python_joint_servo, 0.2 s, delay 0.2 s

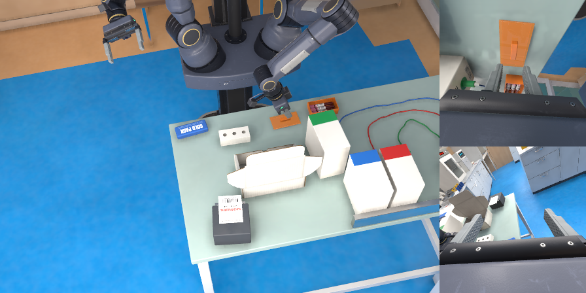R joints 70 -19 -37 131 59 90 63, 186 -415 322, 96 7 -28, -3 -94 -34, 110. L joints 1 51 36 116 114 -74 -4, 356 116 68, -3 37 -93, -100 -6 0, 35. Torso joints 578. Base. Camera 1555 -244 1659, -57 5 -82, 17 98 -6
right.servo_j([1.219, -0.331, -0.650, 2.283, 1.024, 1.574, 1.108])
right.gripper.move(0.110)
left.servo_j([0.014, 0.896, 0.627, 2.026, 1.996, -1.296, -0.071])
left.gripper.move(0.035)
torso.move(0.578)
base.move(0.000, 0.000, 0.000)

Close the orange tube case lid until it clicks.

left.servo_j([0.009, 0.990, 0.559, 2.023, 1.905, -1.232, -0.010])
